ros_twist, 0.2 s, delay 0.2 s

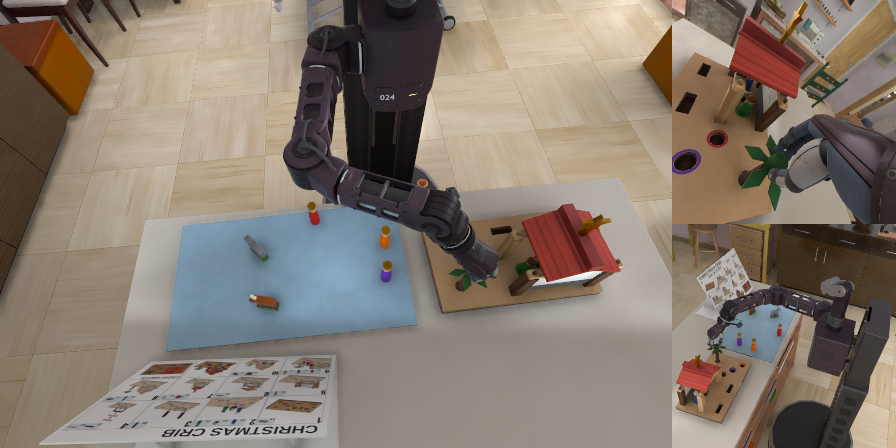R 564 88 876, -1 2 -100, 51 86 1, 16, tips 12 24 104, 20 53 105, 4 53 105, -9 36 47, -18 35 43. Base. Camera 831 -161 1597, -48 -3 -87, 7 99 -7

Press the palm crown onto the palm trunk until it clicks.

twist: {linear: {x: 0.002, y: 0.000, z: -0.022}, angular: {x: 0.00, y: 0.00, z: 0.00}}
gripper: {position: 0.001}
thumb: {thumb_x: 0.000, thumb_y: 0.000, thumb_z: 0.000}
index: {index_x: 0.000, index_y: 0.000, index_z: 0.000}
middle: {middle_x: 0.000, middle_y: 0.000, middle_z: 0.000}
ring: {ring_x: 0.000, ring_y: 0.000, ring_z: 0.000}
little: {little_x: 0.000, little_y: 0.000, little_z: 0.000}
cmd_vel: {linear: {x: 0.000, y: 0.000}, angular: {z: 0.00}}
